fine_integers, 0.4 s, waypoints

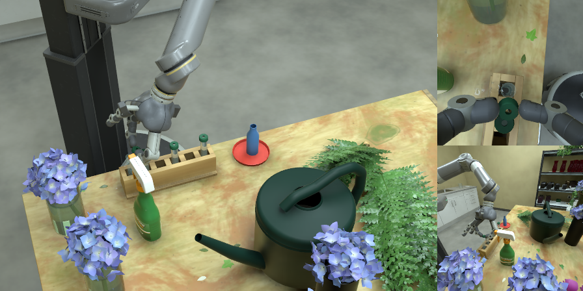R 407 -480 133, -32 -32 -89, -76 65 4, 19, tips 0 -24 158, 30 107 170, 0 19 160, -30 106 170. Camera 1114 -1486 1378, -30 64 -71, 91 42 0
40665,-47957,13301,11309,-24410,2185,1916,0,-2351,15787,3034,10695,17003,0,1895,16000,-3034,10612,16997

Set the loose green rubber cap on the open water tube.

40146,-48467,12957,11311,-24411,2181,359,0,-2142,15690,3034,10620,17036,0,1516,15760,-3034,10578,17045
